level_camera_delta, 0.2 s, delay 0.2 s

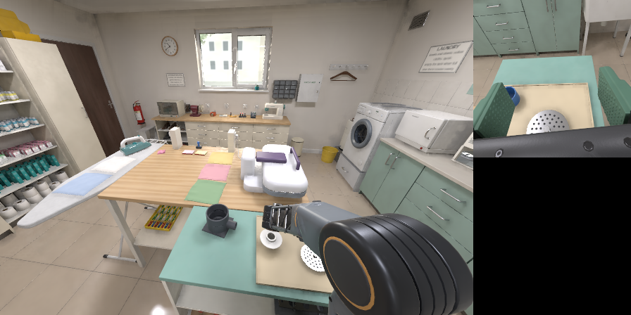R 300 462 348, 96 26 -2, -1 -5 -100, 94. Base. Camera 707, 0 48 88, 100 0 0

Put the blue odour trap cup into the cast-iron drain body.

R542545546498494535500 B500500500
